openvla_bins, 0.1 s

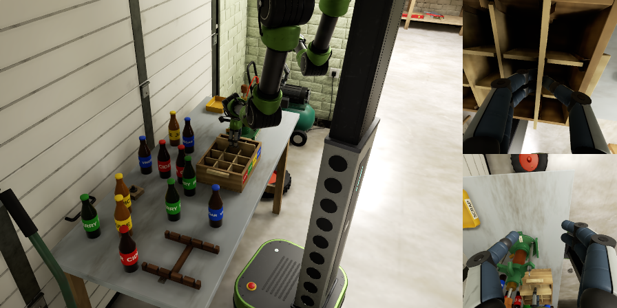R 242 -405 2021, -2 83 56, 95 19 -25, 68, tips 0 -43 145, 12 42 147, -12 42 147. L 18 -44 1738, -6 87 48, 35 -43 83, 0, tips 0 9 144, 12 -8 146, -12 -7 146. Base. Camera 1040, 2 -83 -56

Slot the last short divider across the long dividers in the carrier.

128 128 128 128 128 128 138 128 128 128 128 128 128 128 128 128 128 132 131 128 128 128 0 128 128 128 128 128 128 128 128 128 128 128 128
